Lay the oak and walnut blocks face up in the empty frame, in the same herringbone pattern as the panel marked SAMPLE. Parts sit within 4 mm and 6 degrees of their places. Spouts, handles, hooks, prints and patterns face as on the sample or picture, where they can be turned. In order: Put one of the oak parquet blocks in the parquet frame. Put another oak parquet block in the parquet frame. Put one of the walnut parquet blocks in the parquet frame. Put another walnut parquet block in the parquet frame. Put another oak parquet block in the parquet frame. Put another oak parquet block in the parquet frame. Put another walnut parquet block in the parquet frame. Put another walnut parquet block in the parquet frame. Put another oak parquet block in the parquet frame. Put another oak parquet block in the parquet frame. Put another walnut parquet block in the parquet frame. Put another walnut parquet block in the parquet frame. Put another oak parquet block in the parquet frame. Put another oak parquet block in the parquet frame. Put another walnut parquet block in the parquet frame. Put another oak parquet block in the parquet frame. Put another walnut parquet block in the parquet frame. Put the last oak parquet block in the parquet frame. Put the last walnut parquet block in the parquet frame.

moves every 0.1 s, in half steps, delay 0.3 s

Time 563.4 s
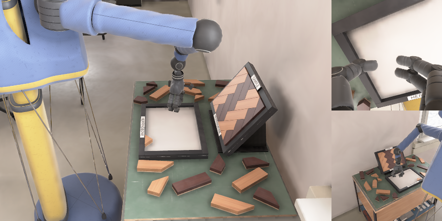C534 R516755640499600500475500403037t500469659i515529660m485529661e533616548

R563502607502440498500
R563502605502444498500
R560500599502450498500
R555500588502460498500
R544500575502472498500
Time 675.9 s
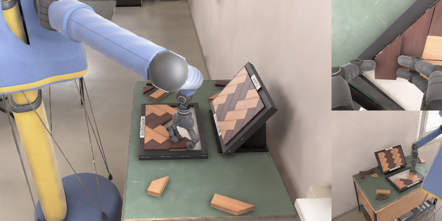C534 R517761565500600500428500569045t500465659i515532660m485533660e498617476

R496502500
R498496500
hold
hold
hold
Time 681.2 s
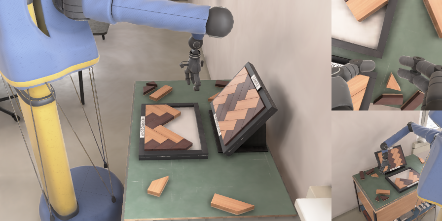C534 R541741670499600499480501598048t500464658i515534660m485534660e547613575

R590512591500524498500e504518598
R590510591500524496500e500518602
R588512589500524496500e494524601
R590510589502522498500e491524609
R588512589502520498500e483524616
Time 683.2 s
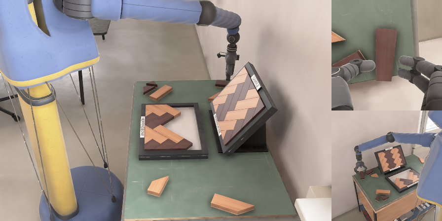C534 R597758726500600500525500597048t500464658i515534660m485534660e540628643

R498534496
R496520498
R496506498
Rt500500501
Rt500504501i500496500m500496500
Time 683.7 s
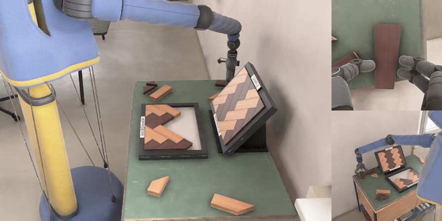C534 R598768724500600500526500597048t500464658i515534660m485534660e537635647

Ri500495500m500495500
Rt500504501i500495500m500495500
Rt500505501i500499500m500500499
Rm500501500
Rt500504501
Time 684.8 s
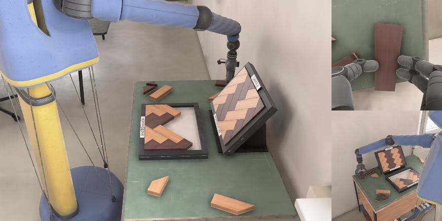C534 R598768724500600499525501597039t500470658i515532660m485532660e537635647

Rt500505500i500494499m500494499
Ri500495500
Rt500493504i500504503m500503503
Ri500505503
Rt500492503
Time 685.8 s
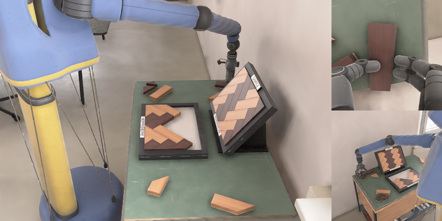C534 R598768724500600500525500597028t500474657i515525660m485525660e537635647

hold
Rt500496501i500502500m500502500
R498498498t500488503i500509500m500509500
R498490498t500486503
R496482498t500487502
R496474498t500493499
R496468498t500503498
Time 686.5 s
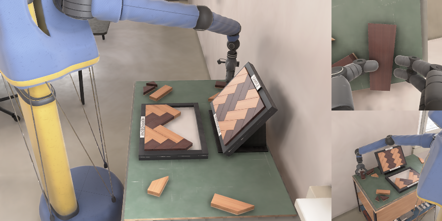C534 R598768725500600499525500597045t500464660i515531660m485532660e537635647

R498468498t500506498
R496476500
R496486500
hold
R498496498
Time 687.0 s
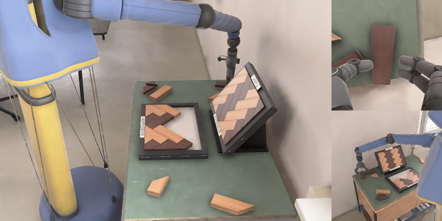C534 R598762724500600500525500597050t500462659i515534660m485535660e539631643

hold
hold
hold
R493504493
R493514485
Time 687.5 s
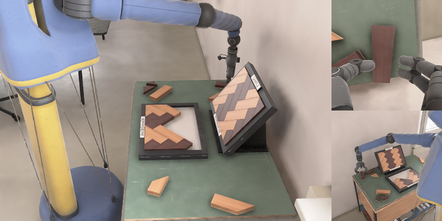C534 R598761724500600500525500597048t500463659i515534660m485535660e539630643

R493526483
R493532489
R494528495
R494516500
R496502500502500500500
hold
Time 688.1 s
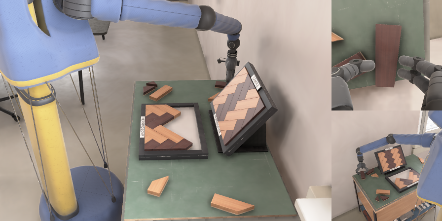C534 R597768721500600500525500597048t500463659i515534660m485535660e539635642

R498496498
Rt500504500m500496500
Rt500505500m500495500
Rm500499500
Rt500501500i500499500m500499500
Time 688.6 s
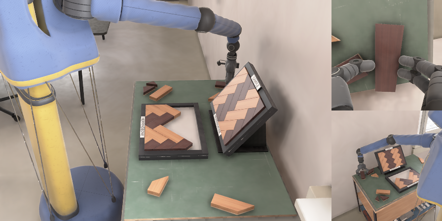C534 R597769721500600501525500597048t500463659i515534660m485535660e539635641

Rt500502499i500497499m500498499
Rt500503498i500495499m500495499
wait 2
R496484498i500497500
R496468498
R498440498500498500500
R494424495500494500500t500505498i500496499e515456489
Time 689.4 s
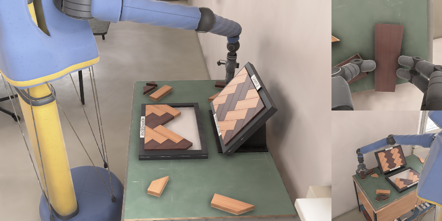C534 R597769721500600501525499597045t500465659i515533660m485533660e539635641

R476426482500490500500
R455442466498484500500t500506498m500495499
R433466441498474500500
R414484425500466500500t500507497i500495498m500494498
R403496416500460502500e515486394
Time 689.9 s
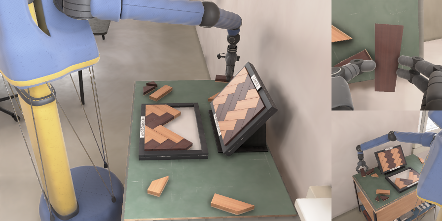C534 R594754719501600501520499598045t500465659i515533660m485533660e545623629

R399500416500456502500t500508497i500494498m500493498e510484407
R399502418498452502500e505486413
R399502416498452502500t500509496i500493497m500492497e501494414
R401502414498452502500e499490418
R402504410498452502500e497488418
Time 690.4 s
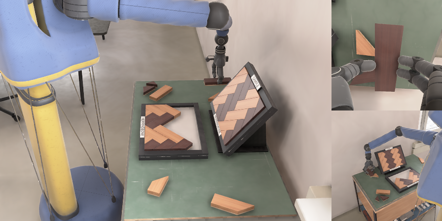C534 R569751697501600501482500598045t500465659i515533660m485533660e548618601

R408504405498452502500t500511496i500491497m500491497e493494416
R412502403500456502500e489496409
R417504398500460502500e485496411
R421506394498466502500t500512495i500490496m500490496e482498407
R427504392498476502500e476504400
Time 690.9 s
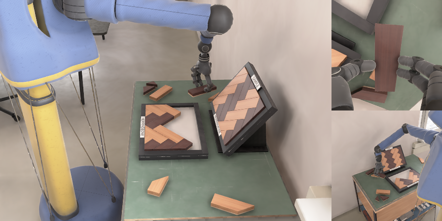C534 R544752673501600501442500582045t500465659i515533660m485533660e547615577

R431504389498486502500e471502394
R434504385500492500500e463500393
R436504385e457500393
R441502390e453500393
R446504400e452500404
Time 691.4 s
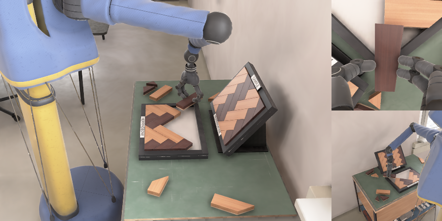C534 R527754647500600500427500569045t500465659i515533660m485533660e540614551

R453504418
R463502435
R475498458
R486498475498500502500
R493498491
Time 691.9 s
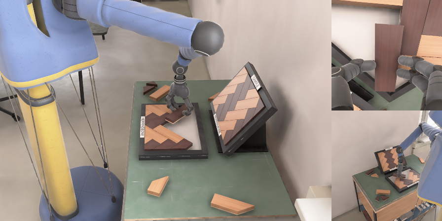C534 R513755620501600501427500568045t500465659i515533660m485533660e529614527

hold
hold
R496498500
R492500501
R488502501
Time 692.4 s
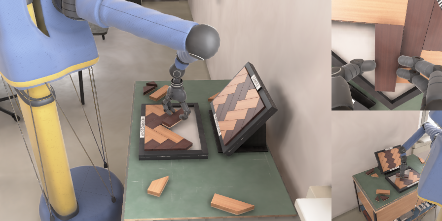C534 R511756616500600500427500568045t500465659i515533660m485533660e527614524

R490506503
R494508502
R496508500
R496508500
R496508500
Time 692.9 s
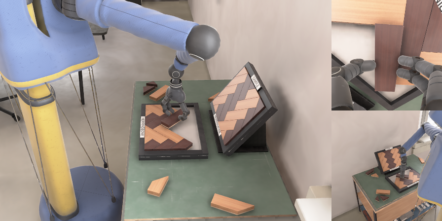C534 R509757616500600500427500568045t500465659i515533660m485533660e528615526

R494506500
R494506500
R494508500
R496508500
R496508500
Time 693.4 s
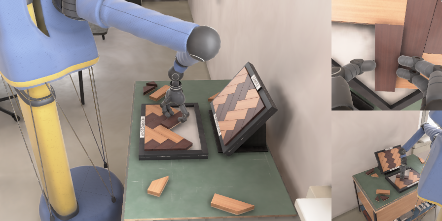C534 R509760616500600500427500568045t500465659i515533660m485533660e528617526

R498506500
R498506500
R498496500
hold
hold
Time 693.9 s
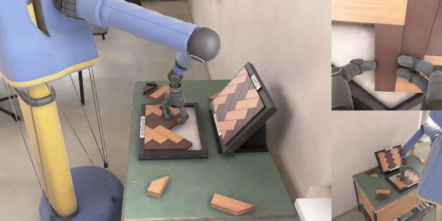C534 R508763616499600500427499568045t500465659i515532660m485532660e528618527

hold
hold
hold
Rt500507497i500495499m500495499
Rt500501500i500499500m500499500
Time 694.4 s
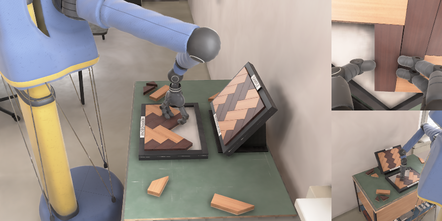C534 R508762616500600500427500568045t500465660i515532660m485532660e528618527

R498490500t500499501i500501500m500501500
R498476500
R495462508
R492454525t500500498i500502500m500502500
R484460551500498500500
R475476590500496500500e548506592
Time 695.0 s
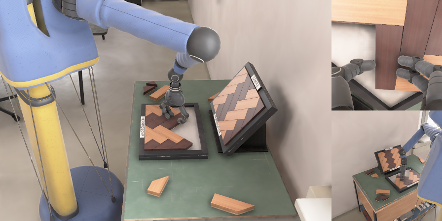C534 R508759616500600500427500568046t500464660i515533660m485533660e528616526

R472492619e563512635
R471502631498496500500
R466504629500494500500
R465504631500494500500
R465504631500494500500e529522654
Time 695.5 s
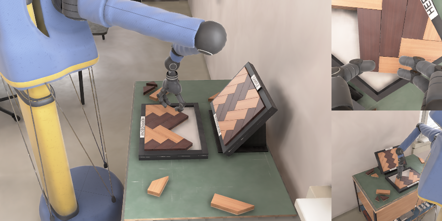C534 R504753637500600500426500567047t500464658i515534660m485534660e541618553

R465504635500494500500e521518655
R467504633502494500500e508518646
R466504629502494500500e501518632
R469502617502494500500
R474502594
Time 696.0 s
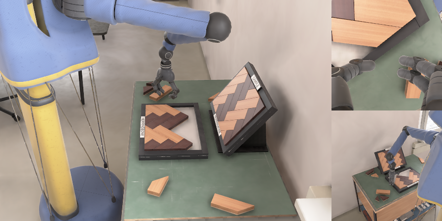C534 R496756672500600499422500562047t500464658i515535660m485535660e548624595

R482502570
R486500547
R490498527
R495498510
hold
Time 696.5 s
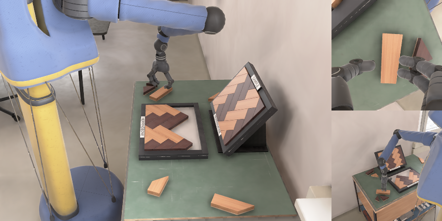C534 R490757698500600500420500560048t500464658i515535660m485535660e546628619

hold
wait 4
R498500498
hold
R498498500
hold
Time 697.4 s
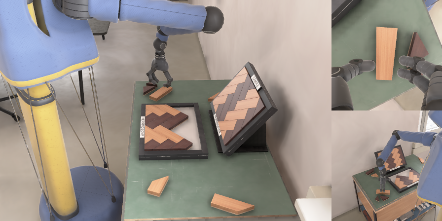C534 R489757700500600500420499560048t500464658i515535660m485535660e545628620

R498502500
R502516500
R504530498e498512498
R502536500e496518500
R500532502
R498526500
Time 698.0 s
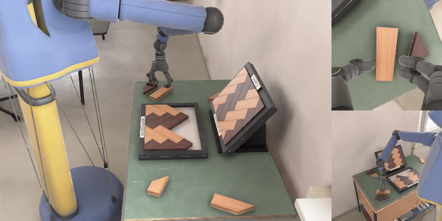C534 R490760700500600500420499560048t500464658i515535660m485535660e545630620

R498518500
R496512500
R498506500
R498502500
hold
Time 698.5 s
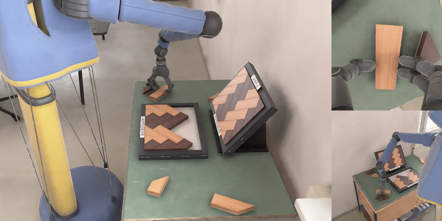C534 R490768700500600500420500560048t500464658i515535660m485535660e544634620

Rt500502500i500497500m500497500
Rt500504500i500495500m500495500
hold
Rt500500501i500499500m500499500
Rt500504499i500496498m500496498
Rt500509497i500493497m500493497
Rt500511495i500491496m500491496
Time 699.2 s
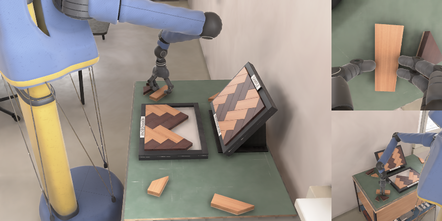C534 R490768700500600500420500560045t500465659i515533660m485533660e544634620

Rt500511496
Rt500511495
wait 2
R498482500
R498464498
R498440498500498500500
R499424492500494498500e511452489
R506428469500486498500e514446469
R513448439498480500500
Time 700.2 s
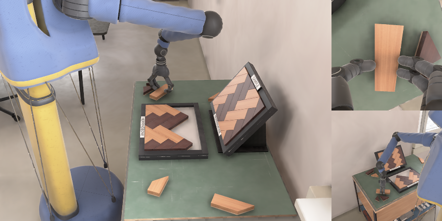C534 R490764700500600501420499560045t500465659i515533660m485533660e545631619

R524472406498470500500
R531490383500462500500
R534500371500454500500e500480356
R533504369498450500500e492480356
R532504373498448500500e484480355
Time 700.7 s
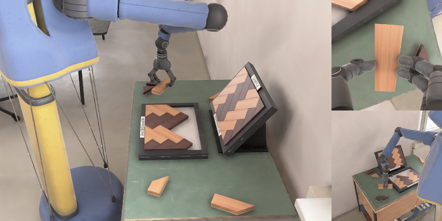C534 R495751681500600501408500540045t500465659i515533660m485533660e548621598

R530504373498446500500e476482347
R530502375500446500500e464482350
R532502373500444498500e455480345
R534502373500444498500e445480346
R532504371498446500500e436484353
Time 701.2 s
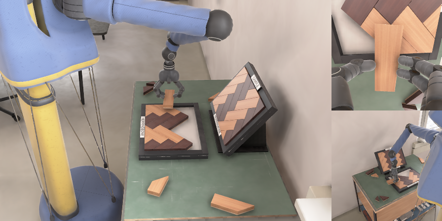C534 R503752650500600500400500498045t500465659i515533660m485533660e543615560

R532504373498448500500e428484355
R532502373500450498500e416484360
R530502377500456498500e413484367
R529502385500464498500
R524502404498472498500
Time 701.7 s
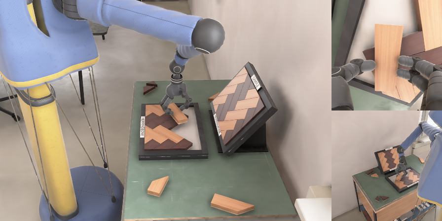C534 R513754612500600500415500447045t500465659i515533660m485533660e526610521

R518500424498480500500
R512498449498488500500
R508498469500494498500
R503498488
R500496496
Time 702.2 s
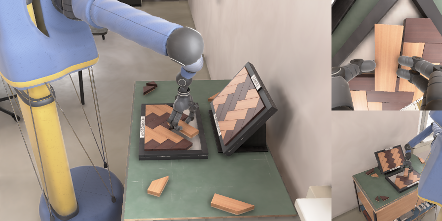C534 R519755590499600500430500429045t500465659i515533660m485533660e508608500

hold
hold
hold
R496496500500498500500
R496500502
R496504502500500500500
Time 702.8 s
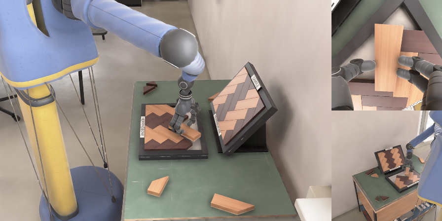C534 R520755587500600500431500428045t500465659i515533660m485533660e506608498

R496506502500502500500
R496508502
R496508502
R496504500
R494502500
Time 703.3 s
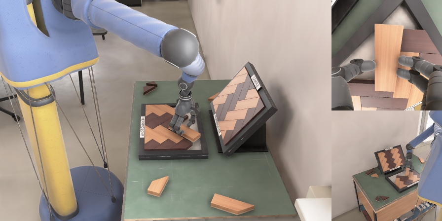C534 R520757587500600500431500428045t500465659i515533660m485533660e507609499

R494502500
R494502500
R496502500
R496502500
R498504500
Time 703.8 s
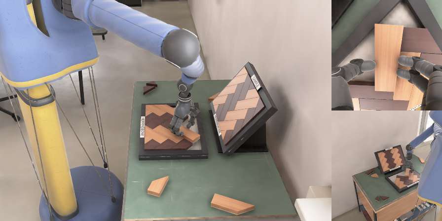C534 R519759587500600500431500428045t500465659i515533660m485533660e508609500

R498508500
R498508500
R496508500
R496508500
R496506502
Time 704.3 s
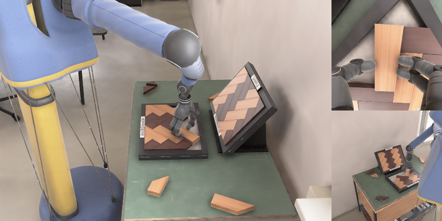C534 R519761587500600500431500428045t500465659i515533660m485533660e509610501

R498496500
Rt500512494i500492498m500492498
hold
R498496502
hold
